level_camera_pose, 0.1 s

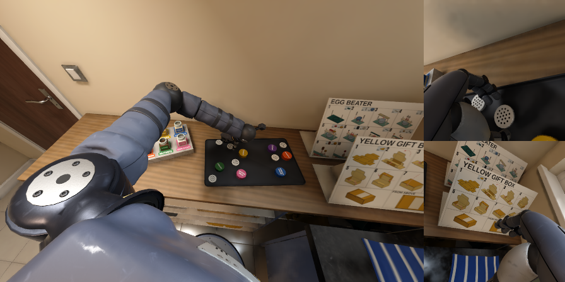R 498 265 -13, 0 100 0, 55 0 83, 96, tips 15 -12 123, 21 106 124, 4 106 125, -13 107 122, -28 104 102. L 102 598 475, 0 100 0, 44 0 -90, 46, tips 15 -16 124, 24 -77 126, 6 -77 125, -10 -40 66, -22 -39 60. Base. Head 34 50. Camera 635, 0 77 64, 100 0 0
R625566247500600500555500583096t500500500i500500500m500500500r500500500l500500500 L525649369500600500544500410046t500500500i500500500m500500500r500500500l500500500 B500500500 E500500

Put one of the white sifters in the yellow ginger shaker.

L526653369500600500544500410046
